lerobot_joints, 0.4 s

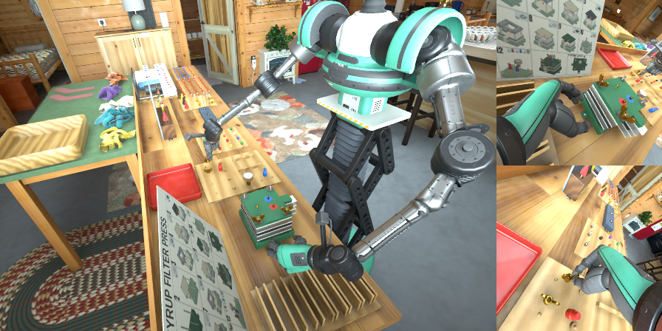R joints 32 30 -44 67 11 -96 120, 476 -358 42, 1 0 -100, -13 -99 -1, 0, tips 15 39 124, 21 52 126, 6 44 69, -10 40 61, -21 40 55. L joints 37 51 -64 59 141 -53 -30, 449 246 87, -35 -76 -56, -94 30 17, 45, tips 15 -17 124, 24 -77 125, 7 -77 125, -10 -40 66, -21 -40 59. Torso joints 439. Base. Camera 735 661 719, -33 -74 -58, -90 44 -5
{"right_j1.pos": 32.5, "right_j2.pos": 29.8, "right_j3.pos": -43.7, "right_j4.pos": 66.7, "right_j5.pos": 11.3, "right_j6.pos": -96.4, "right_j7.pos": 120.1, "right_grip.pos": 0, "right_thumb_x.pos": 14.6, "right_thumb_y.pos": 39.5, "right_thumb_z.pos": 123.7, "right_index_x.pos": 20.7, "right_index_y.pos": 51.7, "right_index_z.pos": 126.0, "right_middle_x.pos": 6.4, "right_middle_y.pos": 43.9, "right_middle_z.pos": 68.7, "right_ring_x.pos": -10.0, "right_ring_y.pos": 40.1, "right_ring_z.pos": 60.9, "right_little_x.pos": -21.0, "right_little_y.pos": 39.6, "right_little_z.pos": 55.3, "left_j1.pos": 36.8, "left_j2.pos": 51.3, "left_j3.pos": -64.4, "left_j4.pos": 59.2, "left_j5.pos": 140.9, "left_j6.pos": -53.4, "left_j7.pos": -30.3, "left_grip.pos": 47, "left_thumb_x.pos": 14.8, "left_thumb_y.pos": -16.9, "left_thumb_z.pos": 124.4, "left_index_x.pos": 23.8, "left_index_y.pos": -76.7, "left_index_z.pos": 125.3, "left_middle_x.pos": 6.7, "left_middle_y.pos": -76.5, "left_middle_z.pos": 125.4, "left_ring_x.pos": -10.0, "left_ring_y.pos": -40.4, "left_ring_z.pos": 66.3, "left_little_x.pos": -21.3, "left_little_y.pos": -39.6, "left_little_z.pos": 59.4, "t1.pos": 438.7, "forward.pos": 0.0, "left.pos": 0.0, "turn_left.pos": 0.0}

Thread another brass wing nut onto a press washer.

{"right_j1.pos": 30.9, "right_j2.pos": 36.7, "right_j3.pos": -47.8, "right_j4.pos": 84.9, "right_j5.pos": 11.9, "right_j6.pos": -97.8, "right_j7.pos": 111.6, "right_grip.pos": 0, "right_thumb_x.pos": 18.5, "right_thumb_y.pos": 53.4, "right_thumb_z.pos": 118.7, "right_index_x.pos": 19.4, "right_index_y.pos": 35.9, "right_index_z.pos": 119.0, "right_middle_x.pos": 6.5, "right_middle_y.pos": 43.9, "right_middle_z.pos": 64.8, "right_ring_x.pos": -10.0, "right_ring_y.pos": 41.0, "right_ring_z.pos": 57.0, "right_little_x.pos": -21.2, "right_little_y.pos": 40.4, "right_little_z.pos": 52.6, "left_j1.pos": 36.8, "left_j2.pos": 51.3, "left_j3.pos": -64.4, "left_j4.pos": 59.2, "left_j5.pos": 140.9, "left_j6.pos": -53.4, "left_j7.pos": -30.3, "left_grip.pos": 47, "left_thumb_x.pos": 15.0, "left_thumb_y.pos": -17.0, "left_thumb_z.pos": 124.5, "left_index_x.pos": 23.8, "left_index_y.pos": -76.8, "left_index_z.pos": 125.2, "left_middle_x.pos": 6.7, "left_middle_y.pos": -76.5, "left_middle_z.pos": 125.4, "left_ring_x.pos": -10.1, "left_ring_y.pos": -40.5, "left_ring_z.pos": 66.4, "left_little_x.pos": -21.7, "left_little_y.pos": -39.6, "left_little_z.pos": 58.8, "t1.pos": 438.6, "forward.pos": 0.0, "left.pos": -0.2, "turn_left.pos": 0.0}
